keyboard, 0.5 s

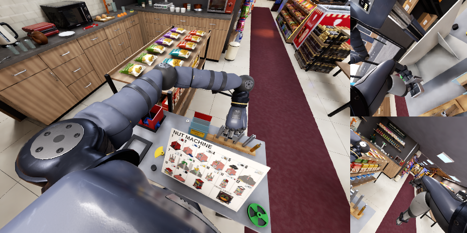R 540 260 41, 11 82 57, 15 -58 80, 96, tips 15 -12 123, 21 106 124, 4 106 125, -13 107 122, -28 104 102. L 249 479 276, 19 98 -8, 39 0 92, 7, tips 15 -35 124, 24 -57 125, 6 -57 125, -10 -43 56, -22 -42 51. Base. Head 36 52. Camera 736, 0 79 62, 100 0 0

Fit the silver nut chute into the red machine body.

R> w1 L> a1 w1 x7 B 0 0 12.3
